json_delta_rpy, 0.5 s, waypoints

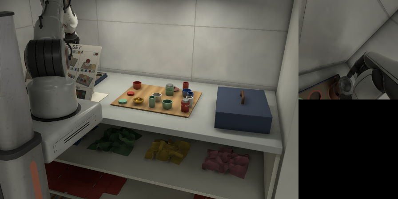R 758 492 102, 3 2 -100, 76 64 3, 32, tips 21 30 176, 21 104 178, 9 62 96, -14 58 85, -31 57 77. Base. Camera -620 -632 580, 84 36 -40, 39 -92 0

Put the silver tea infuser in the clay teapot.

{"arm": {"position": {"x": -0.3, "y": -0.3, "z": -29.6}, "rotation": {"roll": 0.1, "pitch": 0.0, "yaw": 0.0}, "grip": 0.13, "thumb": {"thumb_x": 0.2, "thumb_y": 4.6, "thumb_z": -0.6}, "index": {"index_x": 0.4, "index_y": -4.4, "index_z": -0.6}, "middle": {"middle_x": 0.0, "middle_y": -0.2, "middle_z": 0.2}, "ring": {"ring_x": 0.2, "ring_y": 0.2, "ring_z": 0.3}, "little": {"little_x": 0.6, "little_y": -0.1, "little_z": 0.1}}, "base": {"forward": -0.2, "left": 0.2, "turn_left": 0.0}}
